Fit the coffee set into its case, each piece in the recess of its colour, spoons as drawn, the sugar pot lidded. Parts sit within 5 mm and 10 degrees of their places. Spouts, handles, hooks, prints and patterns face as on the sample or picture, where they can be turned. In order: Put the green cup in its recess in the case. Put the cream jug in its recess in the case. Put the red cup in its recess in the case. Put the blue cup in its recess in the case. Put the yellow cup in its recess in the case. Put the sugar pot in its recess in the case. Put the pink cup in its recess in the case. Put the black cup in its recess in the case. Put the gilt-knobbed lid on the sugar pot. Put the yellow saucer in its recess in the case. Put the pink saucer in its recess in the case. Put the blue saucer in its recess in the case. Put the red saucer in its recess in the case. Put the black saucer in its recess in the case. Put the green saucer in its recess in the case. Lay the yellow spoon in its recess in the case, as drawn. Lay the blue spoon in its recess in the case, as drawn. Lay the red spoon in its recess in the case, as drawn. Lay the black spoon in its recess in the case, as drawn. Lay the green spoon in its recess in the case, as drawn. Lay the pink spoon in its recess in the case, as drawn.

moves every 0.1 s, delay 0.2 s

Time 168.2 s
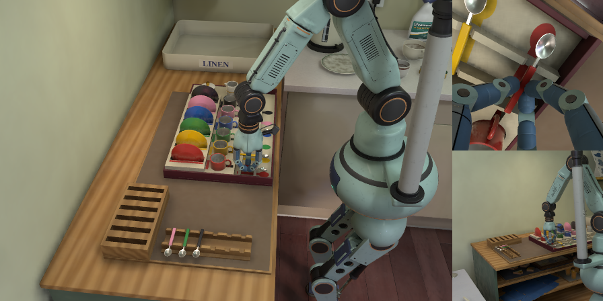C539 R516724499501600500489500401004t500482646i505502647m494502647e568593511

hold
R500499500500500499500
R500498500499500496500
R499499501499500490500
R498500502498500486500
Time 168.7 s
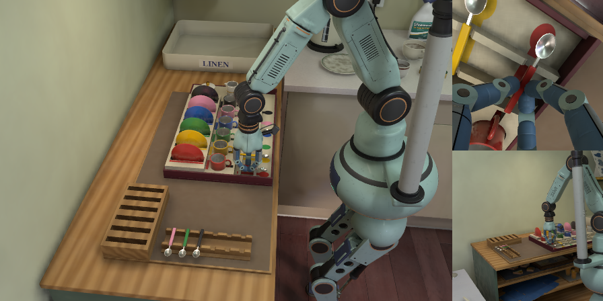C539 R516724499503600500489500401004t500482646i505502647m494502647e567593511

R498500502498500488500
R499500501499500493500
R500500501500500497500
hold
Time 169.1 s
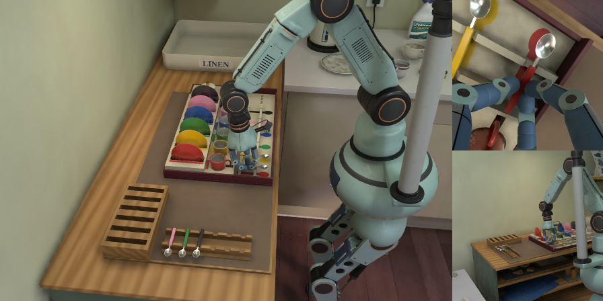C539 R515724499519598498489500401004t500482646i505502647m494502647e561597511

R500500500
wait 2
R500501500500500498500
R499503500500500497500
R499504500500499496500
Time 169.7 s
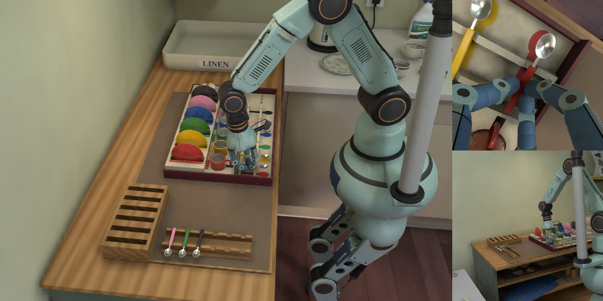C539 R516724500520598498489500401004t500482646i505502647m494502647e560598511

R500503500499499496500
R499504500
R500505500500500499500
R500505500
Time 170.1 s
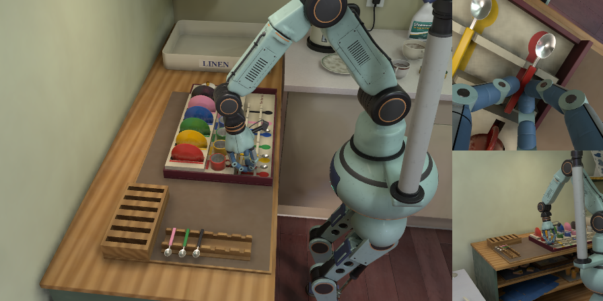C539 R515725499526597497490500401004t500482646i505502647m494502647e557600511

R500504500
R500504500
R500505500i489495494m511495494
R500499500t500507497i487494493m512494493
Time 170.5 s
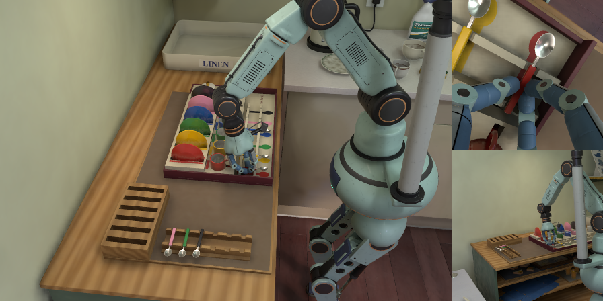C539 R515727499526597498490500401004t500482646i506502647m495502647e556601511

Rt500508497
hold
hold
hold
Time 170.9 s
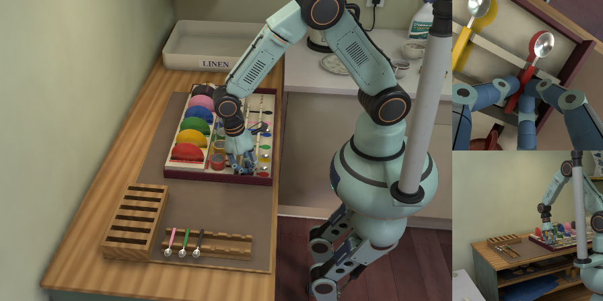C539 R515727499526597498490500401004t500482646i506501647m495502647e556601511

hold
R500496500t500505498i490496495m510496495
R500492500
R500493500
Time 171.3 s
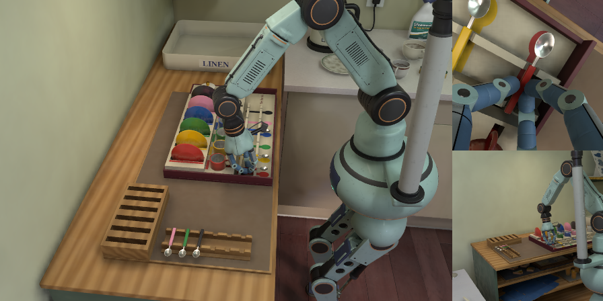C539 R515726499526597498490500401004t500482646i506502647m494502647e556600511

hold
Ri490496494
hold
hold
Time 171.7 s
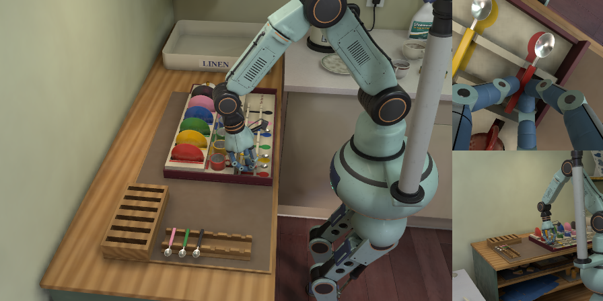C539 R515724499526597498490500401004t500482646i506502647m494502648e558600511

R501501500500501502500
R501502500500503504500
R501503500
R500504500
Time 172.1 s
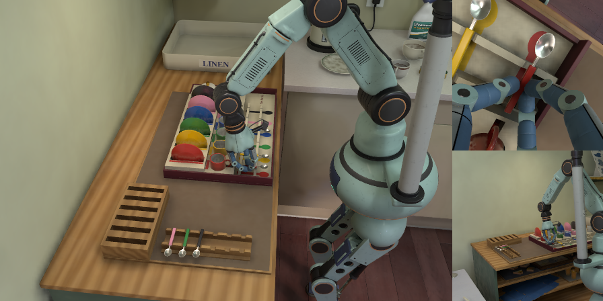C539 R516725499523597497488500401004t500482646i505502647m494502648e558599511

R500505500
R500505500
R500504500
R500504500
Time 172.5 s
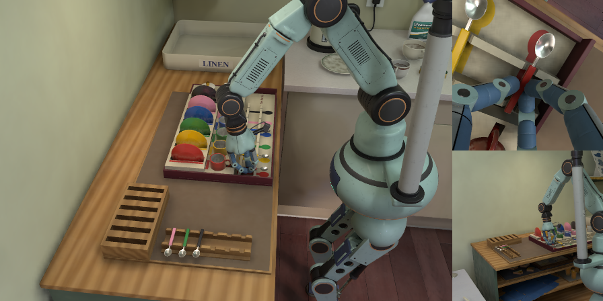C539 R516727499523597497487500401004t500482646i505502647m494502648e558599511

Rm510495494
R500500500t500507497i488495493m511495493
hold
R499500500t500508497i487494493m512494493
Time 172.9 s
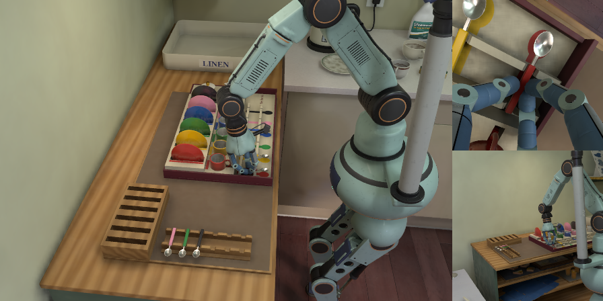C539 R516727499522597497487500401004t500482646i506502647m495502647e557600511

hold
hold
Ri487494492
Rt500497499i501503500m498502500
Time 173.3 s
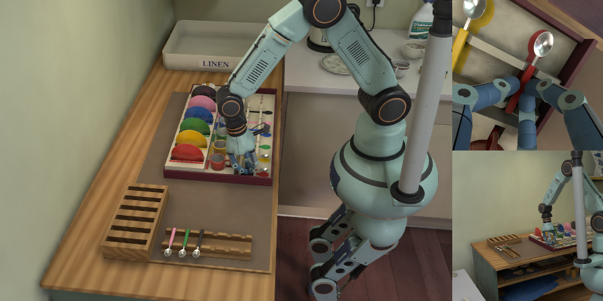C539 R516727499522597497487500401004t500482646i506502648m495502647e557600511

hold
Rt500497499
Rt500496499i498501499m498502500
Rt500495500
Rt500493501
